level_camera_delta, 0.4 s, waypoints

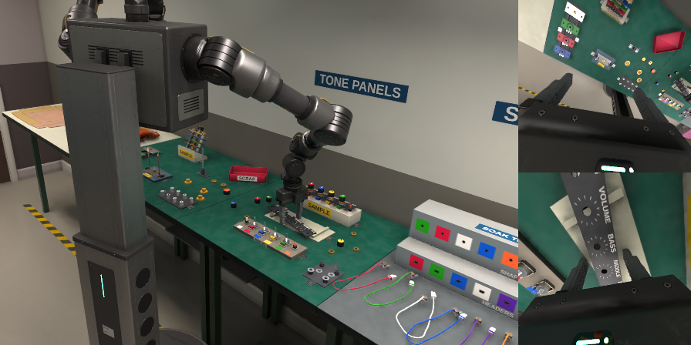R 139 755 1411, 1 100 0, 85 -1 52, 63. L -430 257 1892, 0 100 0, 88 0 -47, 110. Base. Camera 778, 1 38 93, 100 -3 0

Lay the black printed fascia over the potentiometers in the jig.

R500500500500500500460 L500500500 B500500500
